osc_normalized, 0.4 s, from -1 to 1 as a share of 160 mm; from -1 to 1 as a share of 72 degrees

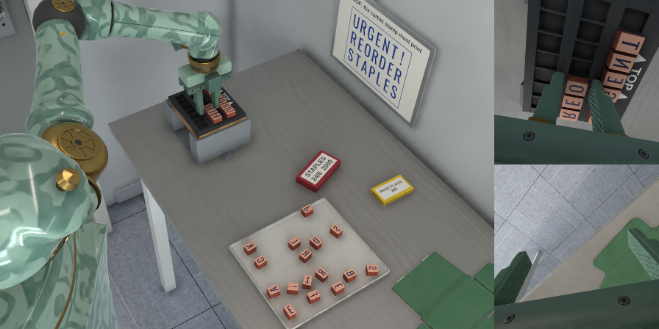R 467 -228 263, 0 0 -100, 0 100 0, 110. L 257 658 108, 1 0 -100, 84 54 1, 30. Base. Camera 365 -373 1066, -1 66 -75, 100 2 0

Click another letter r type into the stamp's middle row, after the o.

[0.000, 0.000, 0.000, 0.000, 0.000, 0.000, -1.00, 0.002, -0.005, 0.039, 0.000, 0.000, 0.000, 0.35, 0.000, 0.000, 0.000]
